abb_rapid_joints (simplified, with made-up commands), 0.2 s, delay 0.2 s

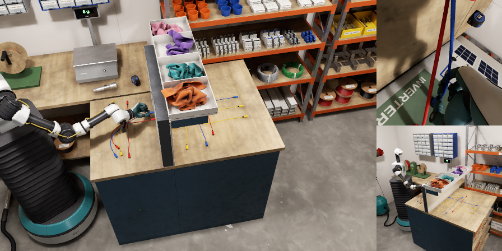R joints 32 14 68 35 -31 -119, 716 -372 101, 84 -51 -21, 45 85 -26, 3, tips 19 33 103, 22 59 105, 6 44 64, -10 41 57, -22 41 52. Torso joints 408. Base. Camera -54 -1787 1691, 41 54 -73, 78 -62 -3
MoveAbsJ [32.5,14.5,67.6,35.1,-31.1,-118.9], v10, fine, tool0;
g_MoveTo 3.5;
Set_thumb [18.6,32.6,102.9];
Set_index [21.7,58.6,104.9];
Set_middle [6.3,43.6,63.6];
Set_ring [-9.6,40.8,57.2];
Set_little [-22.1,41.0,51.8];
Set_torso [407.8];
Set_base [0.0,0.0,0.0];

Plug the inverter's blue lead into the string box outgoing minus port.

MoveAbsJ [28.8,13.0,78.0,19.3,-42.6,-95.4], v400, fine, tool0;
g_MoveTo 6.3;
Set_thumb [17.7,32.0,105.0];
Set_index [19.8,61.9,107.0];
Set_middle [6.3,43.5,70.2];
Set_ring [-9.5,40.2,63.0];
Set_little [-21.1,40.0,54.8];
Set_base [-0.9,0.4,0.0];
